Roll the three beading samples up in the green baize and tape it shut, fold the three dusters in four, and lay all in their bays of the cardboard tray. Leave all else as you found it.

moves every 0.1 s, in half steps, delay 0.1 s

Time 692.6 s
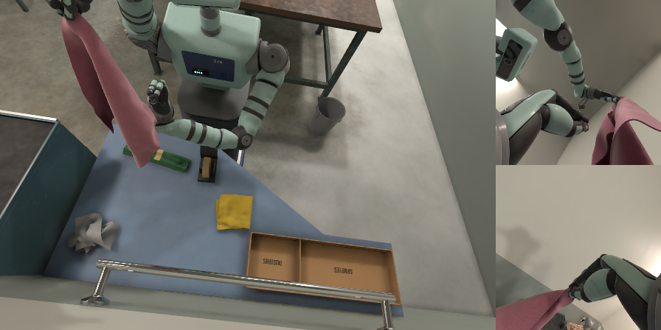C564 R453548322449580469456444430000t510533605i516540605m504541606e447572396 L461602338511432427477570432000t512465605i518458605m503458605e518679364

hold
hold
hold
hold
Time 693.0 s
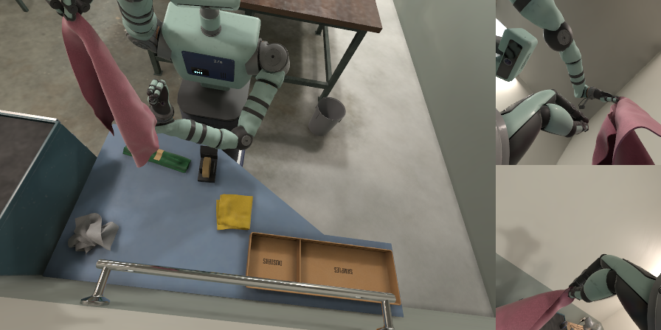C564 R453548322449580469456444430000t510533605i516540605m504541606e447572396 L461602338511432427477570432000t512465605i518458605m503458605e518679364

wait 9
Li501500500
hold
hold
Lt500498499i500499500
hold
hold
Lt500496499i500500499
hold
hold
Lt500497499i500499500
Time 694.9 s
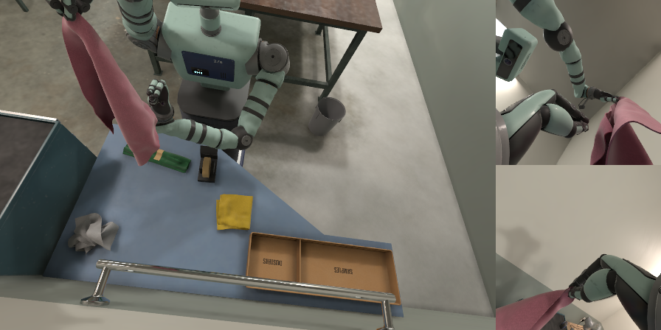C564 R453548322449580469456444430000t510533605i516540605m504541606e447572396 L461602338511432427477570432000t512465605i518459605m503459605e518679364

hold
hold
hold
hold
